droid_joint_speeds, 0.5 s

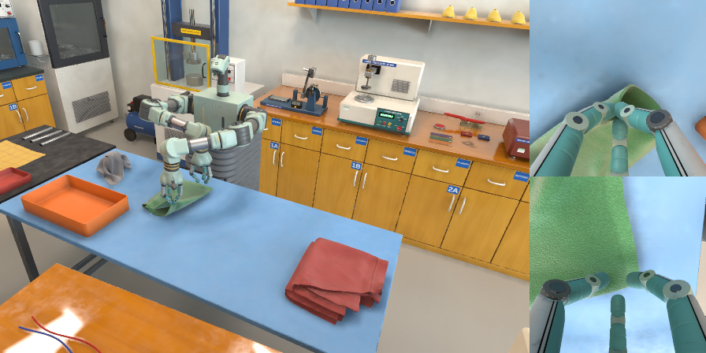R joints 103 -5 -99 94 -107 95 109, 401 119 63, 0 0 -100, -76 66 0, 24, tips 0 -20 147, 17 10 146, -17 10 147. L joints 101 19 -105 66 -107 94 3, 633 122 75, 10 -3 -99, 96 -25 10, 0, tips 0 3 146, 3 -7 148, -13 -4 142. Torso joints 248. Base. Camera 1624 992 940, -79 -36 -50, -44 90 5

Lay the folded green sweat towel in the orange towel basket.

[-0.03, 0.00, -0.02, -0.02, -0.01, -0.01, 0.01, 0.69, 0.000, -0.017, 0.000, 0.013, 0.008, 0.000, -0.013, 0.007, 0.000, 0.00, 0.00, 0.00, 0.00, 0.00, 0.00, 0.00, 0.70, 0.000, 0.000, 0.000, 0.000, 0.000, 0.000, 0.000, 0.000, 0.000, 0.000, 0.000, 0.000, 0.000]
